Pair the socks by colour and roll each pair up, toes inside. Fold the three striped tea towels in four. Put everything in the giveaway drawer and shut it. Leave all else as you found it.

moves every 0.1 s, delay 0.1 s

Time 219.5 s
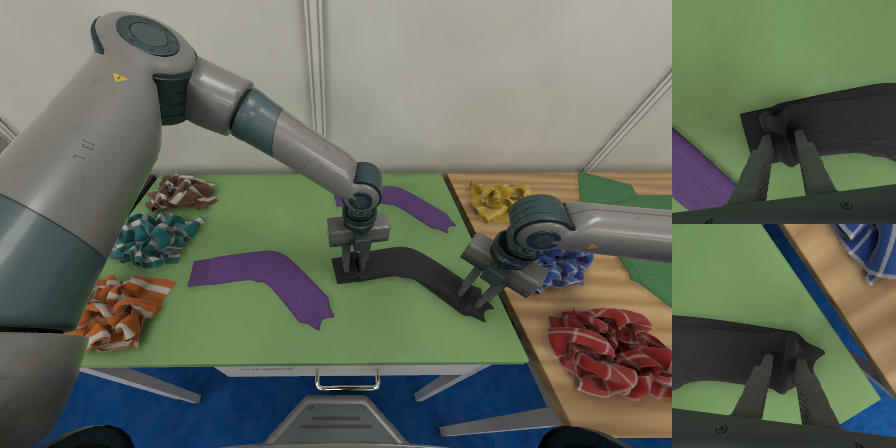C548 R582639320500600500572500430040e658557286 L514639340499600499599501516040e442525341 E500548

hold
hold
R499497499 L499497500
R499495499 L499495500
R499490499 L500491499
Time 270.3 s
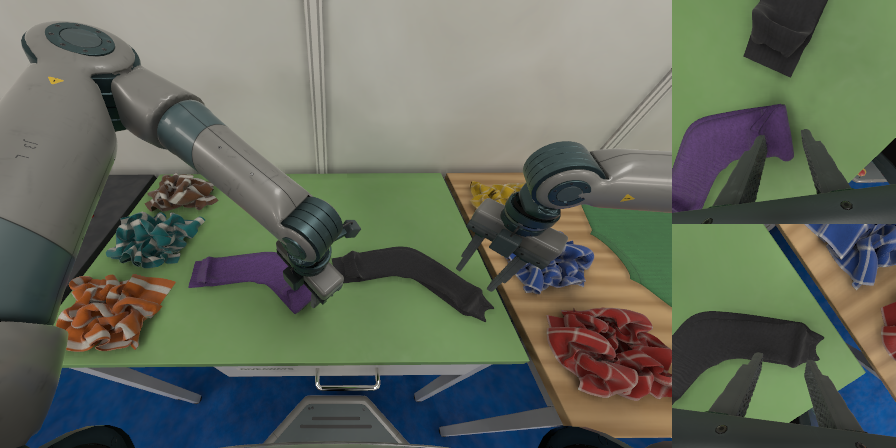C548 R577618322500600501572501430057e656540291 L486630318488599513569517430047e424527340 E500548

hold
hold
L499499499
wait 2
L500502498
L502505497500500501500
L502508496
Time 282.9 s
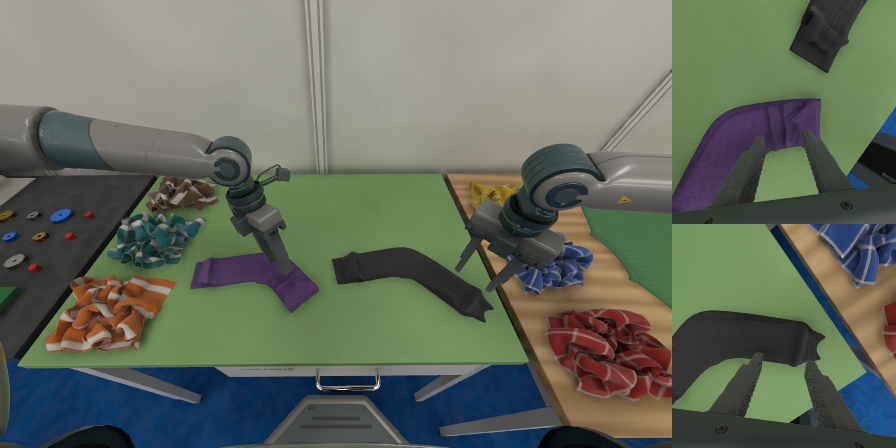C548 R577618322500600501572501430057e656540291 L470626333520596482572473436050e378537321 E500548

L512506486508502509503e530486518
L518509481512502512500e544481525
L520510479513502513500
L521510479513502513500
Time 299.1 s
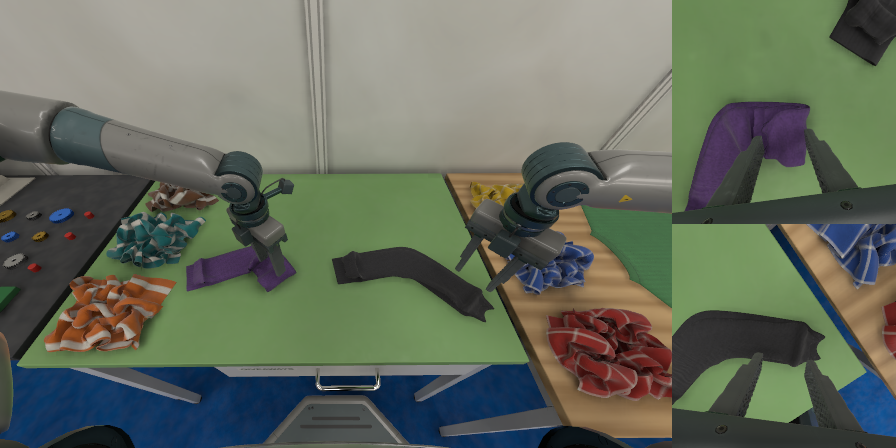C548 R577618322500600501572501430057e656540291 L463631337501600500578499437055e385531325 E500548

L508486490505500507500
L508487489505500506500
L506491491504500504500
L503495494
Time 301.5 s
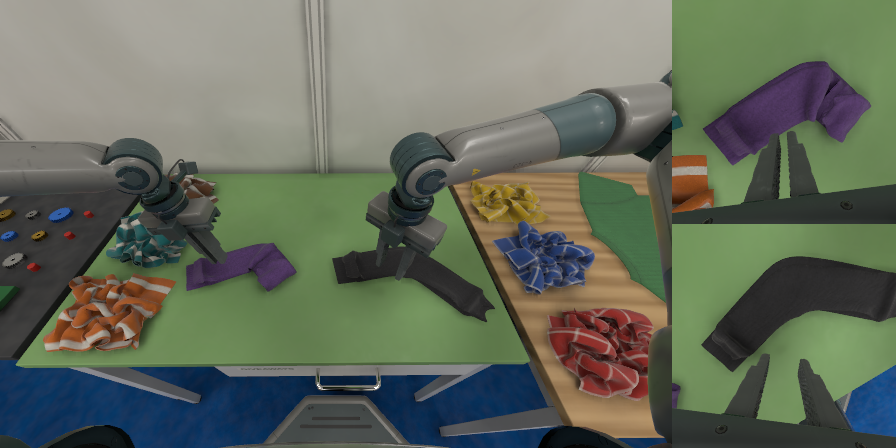C548 R529617326500600499574499433039e609534333 L432624336518598500598482501010e351536289 E500548

R449503506500499500497e447499522 L482503499500494496503
R448504507 L482505499501494497500
R447505507501498501500 L482506499501494497495
R447506507 L483507499501493497500
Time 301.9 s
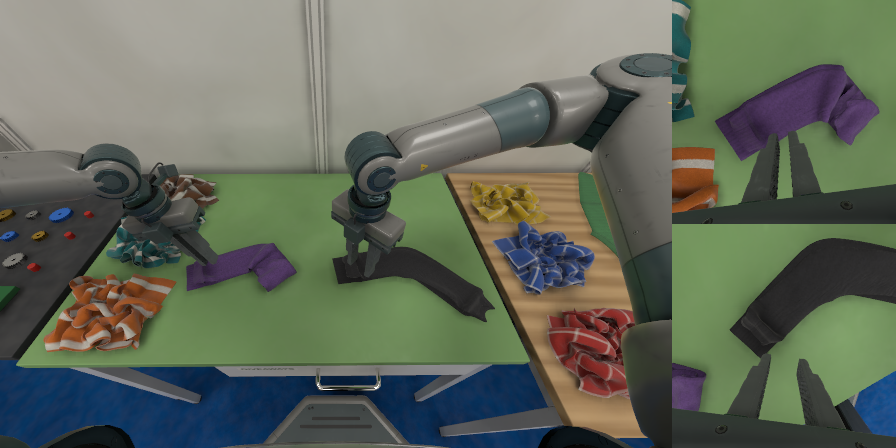C548 R512618329501600499575499434036e592534340 L426625336522598502597478508013e347539281 E500548

R447507507501498501497 L485508498501493497494
R448507508 L486508498500494497500
R449508507 L488509498500494497495
R451508507500499501500 L489509499500494496500
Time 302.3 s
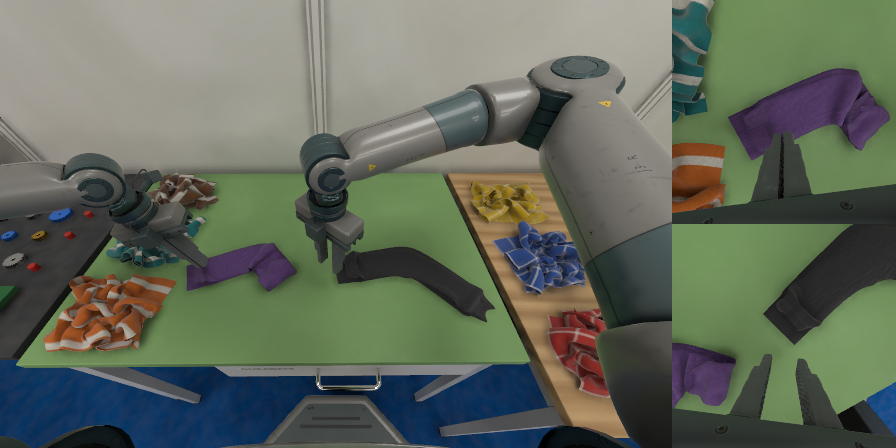C548 R495621331501600499576499435033e575537344 L421628335525597504596475515000e344542275 E500548

R454508507500498501497 L492509499501494496500
R458507506e458507502 L494508499501494496500
R462507505 L497508499501494497500
R466507505 L499508499
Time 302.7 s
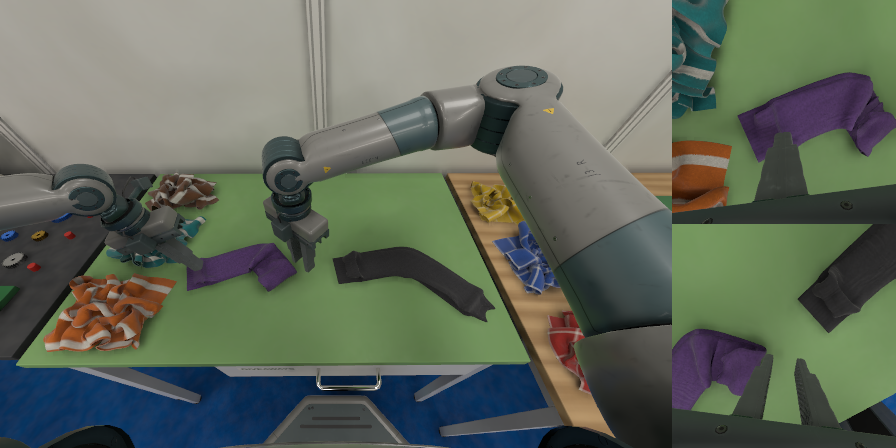C548 R482623333501600499577499436030e565539345 L418631335529596506593471521000e343545271 E500548

R469508504 L500508499500497499500
R471508504 L501508500
R473509504 L501508500
R475509503 L501508499
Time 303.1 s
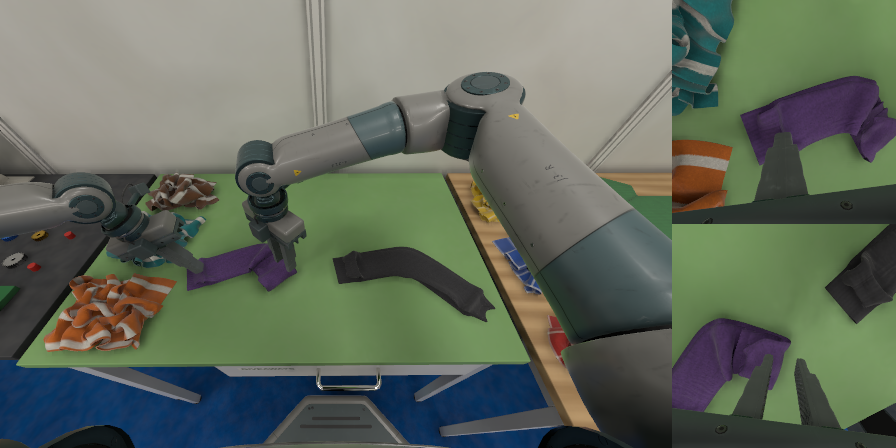C548 R470626335500600499577499437030e552542344 L418634336530595507592469524000e342546271 E500548

R478509503 L501508498e502499505
R480509502 L501507499
R483509502 L501507499
R489507501
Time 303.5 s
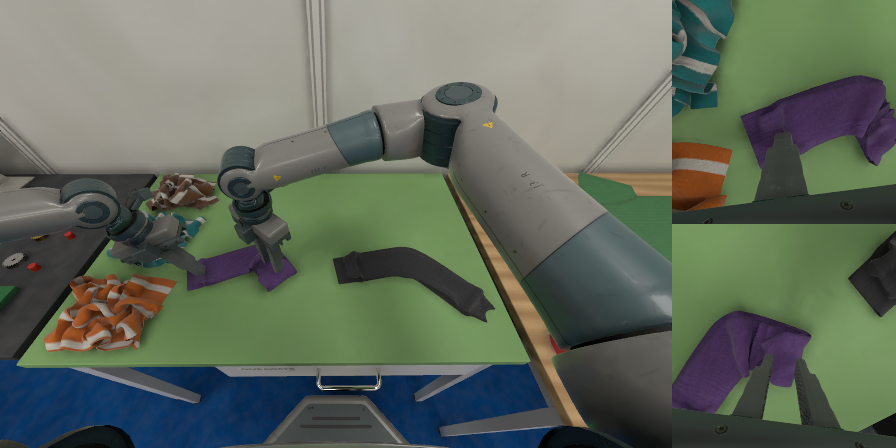C548 R463630336500600499577499437030e545545343 L418637336530595507592469525000e343546272 E500548

hold
hold
R500499499 L501500499
hold
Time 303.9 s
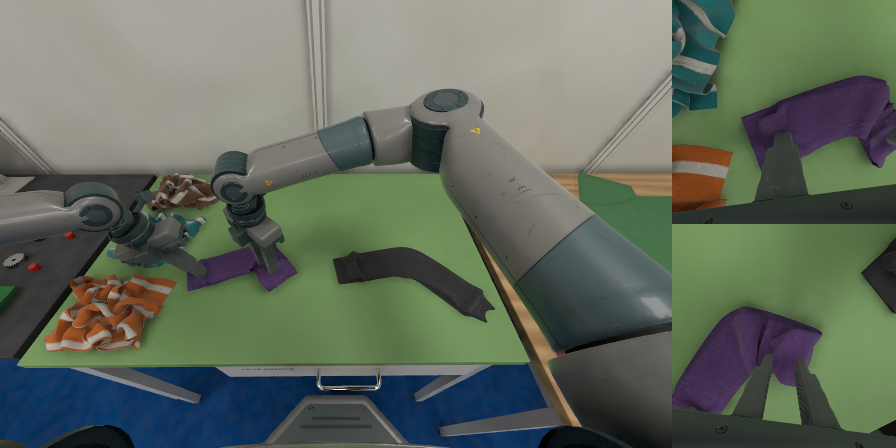C548 R461631337500600499577499437030e544546343 L418639335530595507592469525000e343547272 E500548

hold
hold
hold
R503499499 L503499499
hold
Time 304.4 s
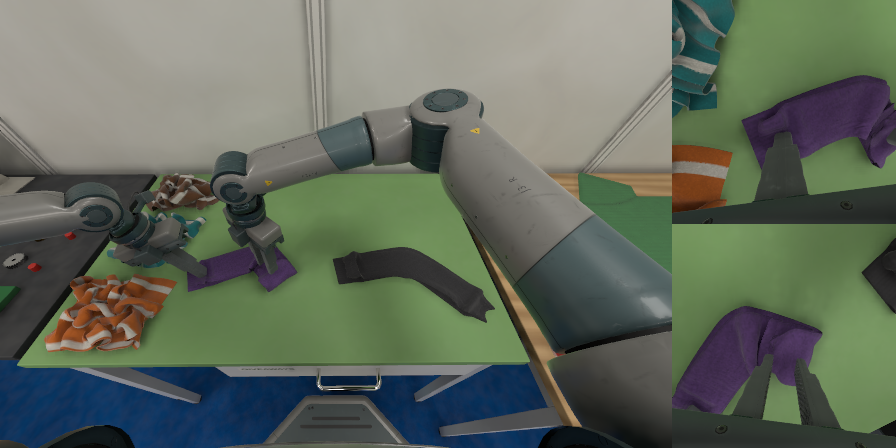C548 R461631337500600499577500437030e544546343 L418639336530595507592469525000e343547272 E500548

hold
hold
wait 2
L501501499
L501504499501500500500
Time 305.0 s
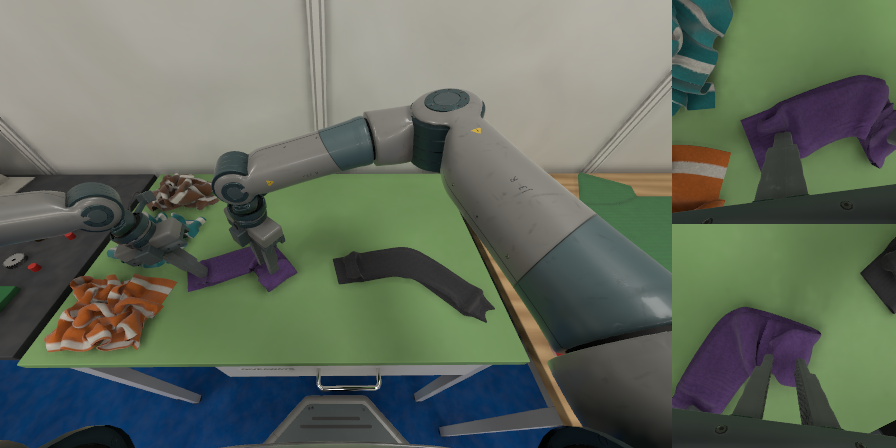C548 R461631337500600499577500437030e544546343 L418639336530595507592469525000e343547272 E500548

L501505499
L502504499
L502503499
hold
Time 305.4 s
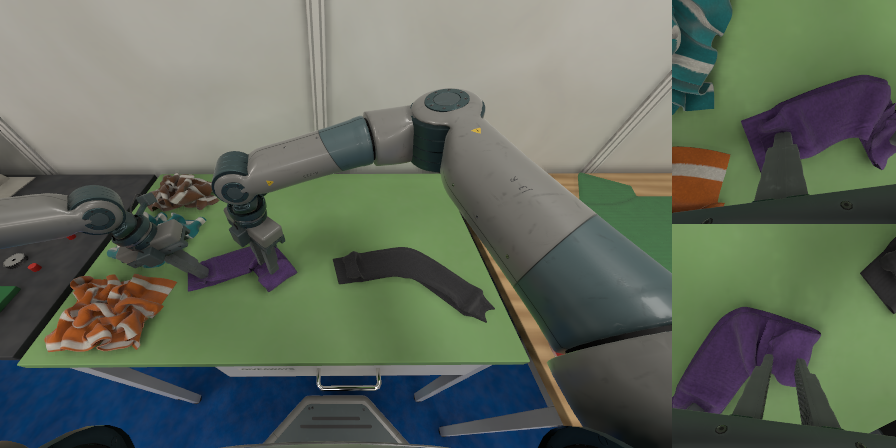C548 R461631337500600499577500437030e544546343 L418640336530595508592469524000e343547272 E500548

hold
L501502499
hold
hold
L501501499
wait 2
R501503499
R502508499501499500500
R503511498
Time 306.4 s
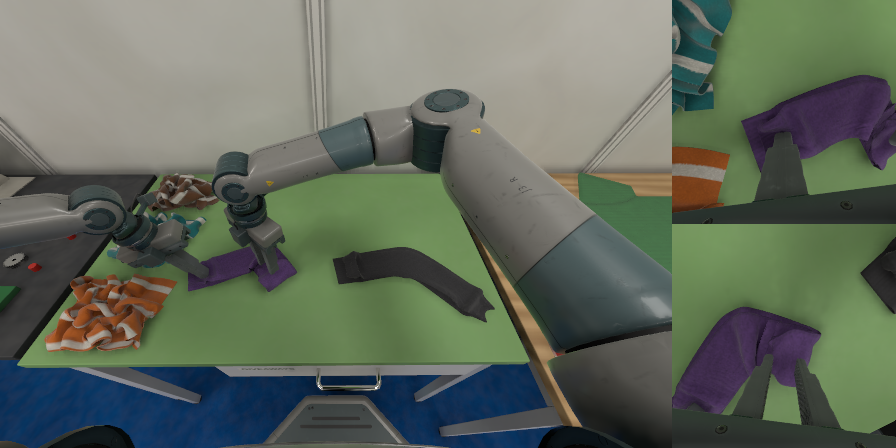C548 R461632337500600499577500437030e544546344 L418640336530595508592469524000e343547272 E500548

R503511498
R502510498
R502509499
R501508499
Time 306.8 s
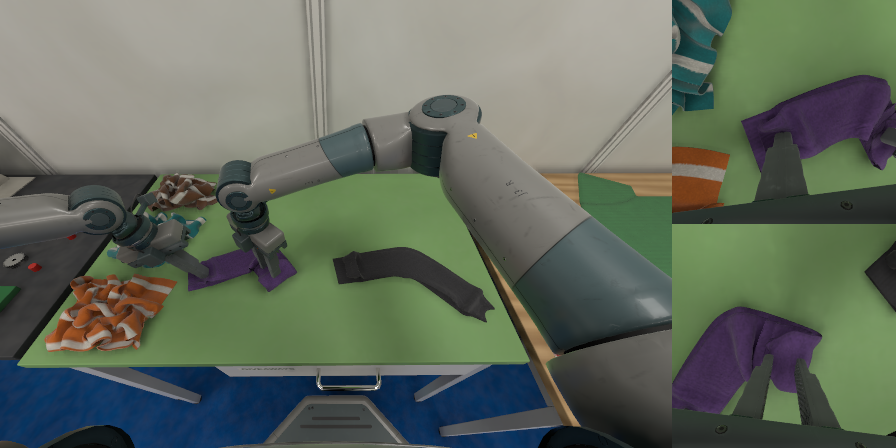C548 R462636336500600500578500437030e544549344 L418640336530595508592469524000e343547272 E500548

R501507499
R501505499
R501503499
hold
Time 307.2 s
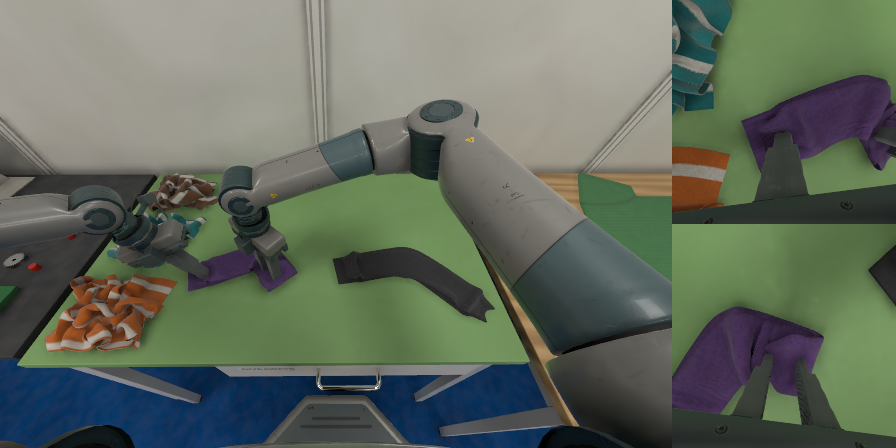C548 R462638336500600500578500437030e544550344 L419640336530595508592469524000e343547272 E500548

hold
R501500500
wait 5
R501500499
R501501499
hold
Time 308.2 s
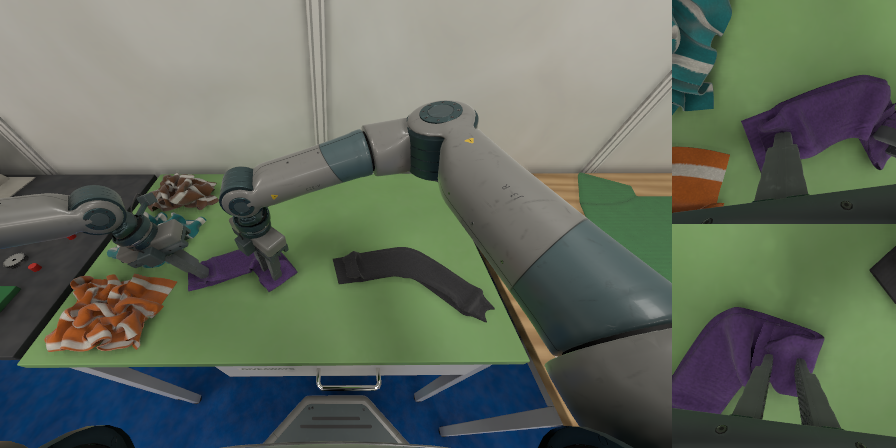C548 R462639336500600500578500437030e544550344 L419640336530595508592469524000e343547272 E500548

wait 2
R500501499
hold
R501501499500500500492
hold
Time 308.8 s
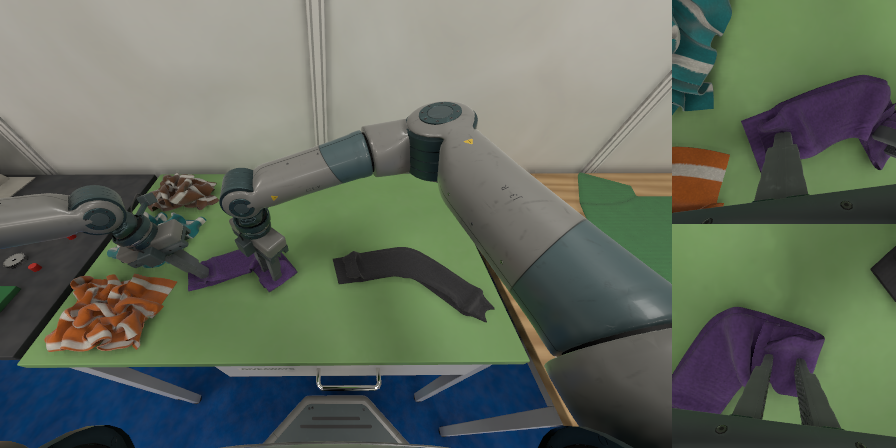C548 R462639336500600500578500437030e544551344 L418640336530595508592469524000e343547272 E500548

hold
R501501500
R501501500501500500495
hold
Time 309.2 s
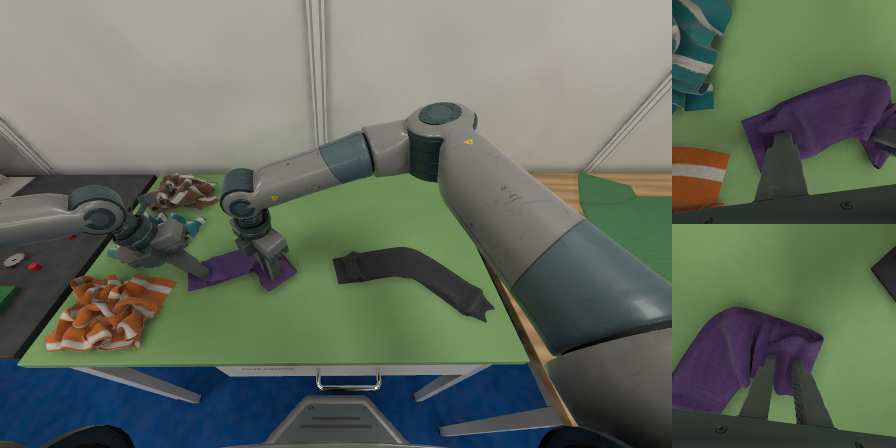C548 R462639336500600500578500437017e544551344 L418640336530595508592469524000e343547272 E500548

hold
R501501499500500500500
R501501499500500500493
hold
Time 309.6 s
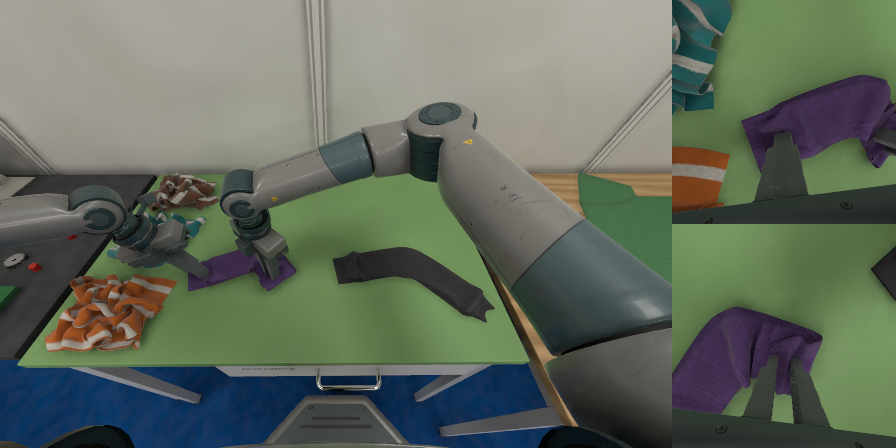C548 R462640336500600501578500437011e544551344 L418640336530595508592469524000e343547273 E500548

hold
hold
R501501499500500500496
hold
hold
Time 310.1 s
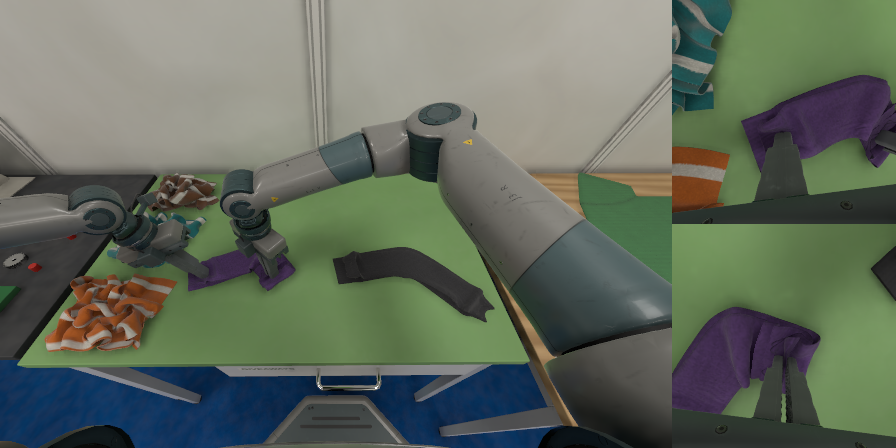C548 R462640336500600500578500437005e544551344 L418640336530595508592469524000e343547273 E500548

R500501500
hold
hold
R501502499
hold
R501501499
hold
hold
hold
R501502500
hold
R501501500
hold
hold
hold
R501502499
hold
R501501499
hold
hold
R501502500
hold
R501501500
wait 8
R501502499
hold
R501501499
hold
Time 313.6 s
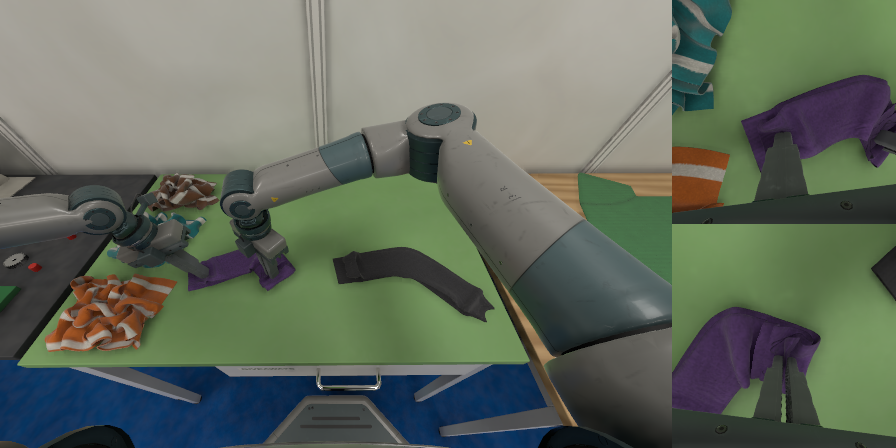C548 R462640336500600500578500437005e544551344 L418640336530595508592469524000e343547273 E500548

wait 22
R501497499
R502492499
R503488498
R504486497
R505486495
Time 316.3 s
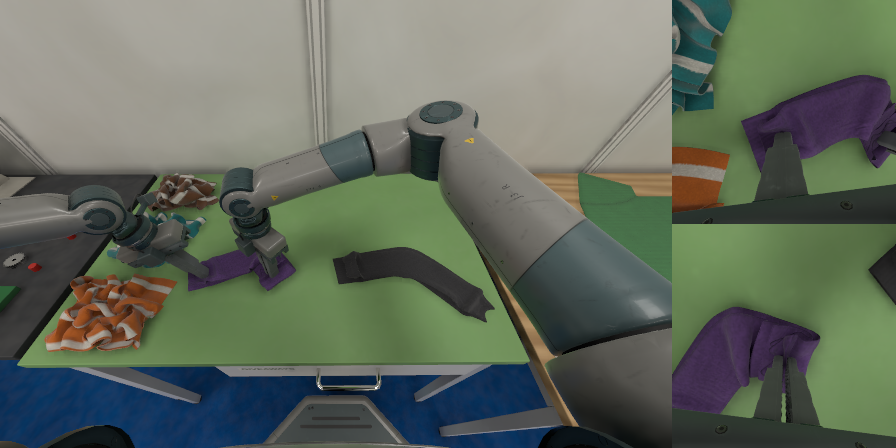C548 R462638336500600501578500437005e545549344 L419640336530595508592469524000e343547272 E500548

R506486494500500500495
R508487493
R510487492
R513488490
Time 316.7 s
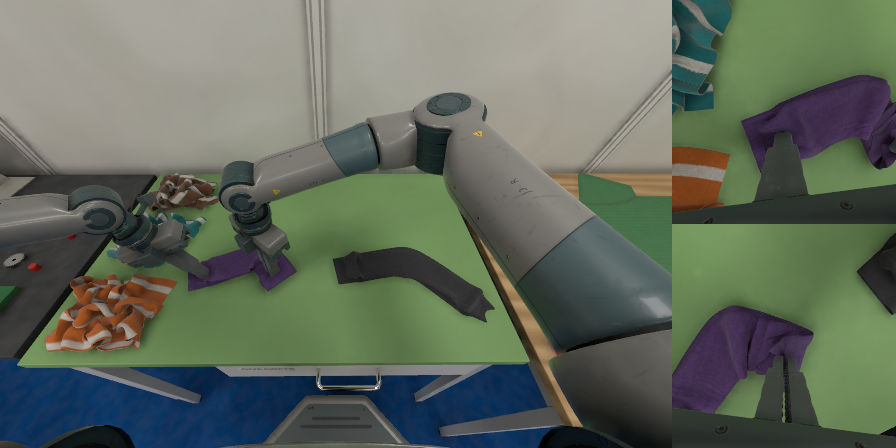C548 R464633334500600501578500437004e547546344 L419640336530595508592469524000e343547272 E500548

R515488488
R518489485
R519490484
R515493488
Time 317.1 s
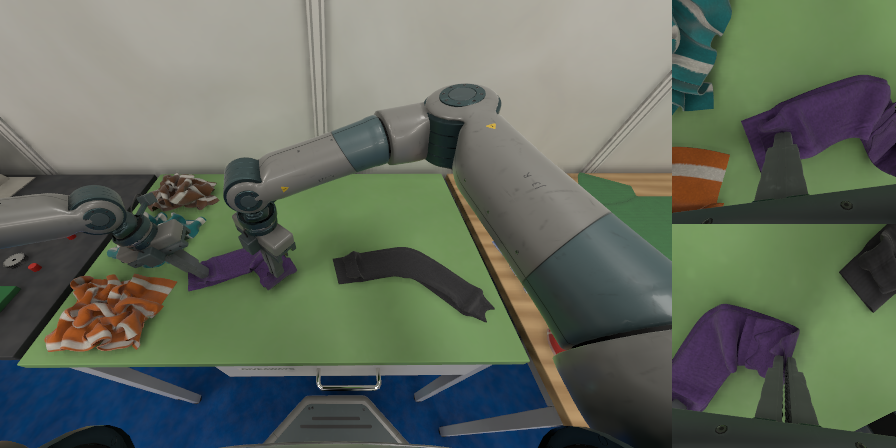C548 R469630331500600501578500437004e551543344 L419640336530595508592469524000e343547272 E500548

hold
R504498496
hold
hold
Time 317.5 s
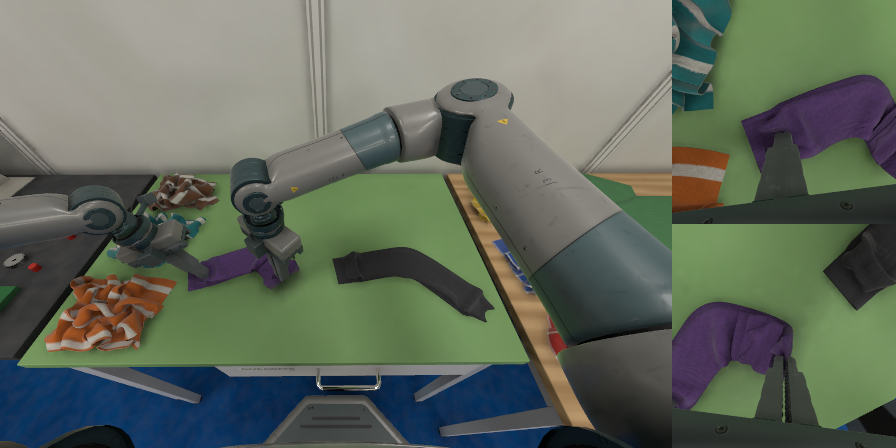C548 R471629329500600501578500437004e553543345 L418640336530595508592469524000e343547272 E500548

hold
R509501493502501503500
R516503486504503505500
R522505481506504507500
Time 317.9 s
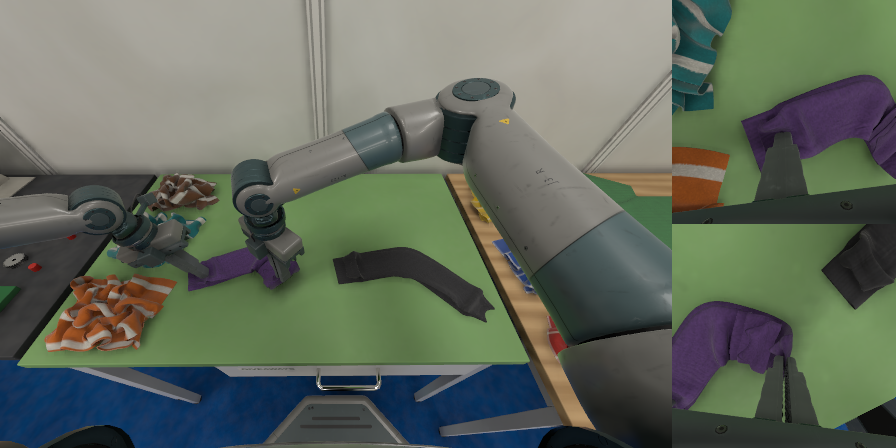C548 R473629327498600502577503436004e555543345 L419640336530595508592469524000e343547272 E500548

R523505480506504508500
R521505481506504508500
R518505482506504508500
R516506484506504507500
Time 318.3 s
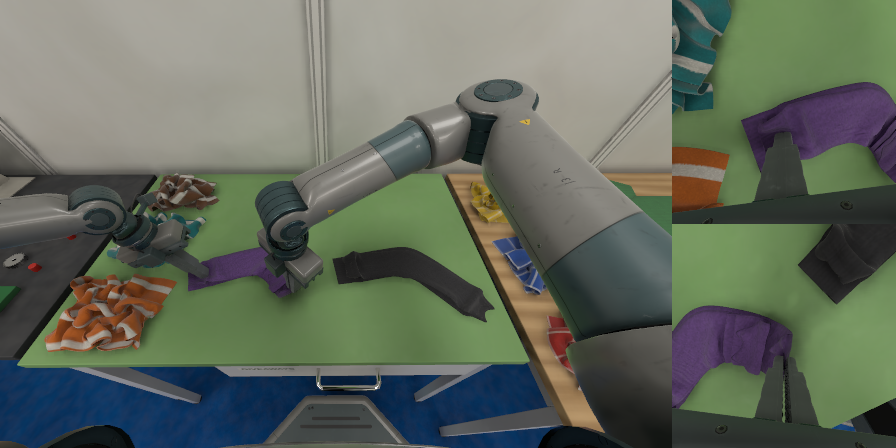C548 R480631321490599510574514434004e563544345 L418640336530595508592469524000e343547272 E500548

R514506486506503507500
R513507488506502507500
R512507489506502507500
R512507490507502507500
